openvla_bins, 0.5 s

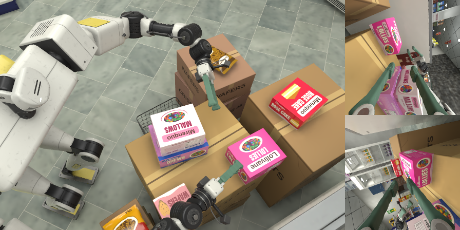R 215 182 930, 71 -44 55, -24 58 78, 26. L 164 -42 1073, 18 93 -31, -37 -23 -90, 47. Camera 1582, -3 -52 -86

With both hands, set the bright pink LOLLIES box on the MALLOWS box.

172 137 119 122 145 138 53 164 155 107 161 183 122 97
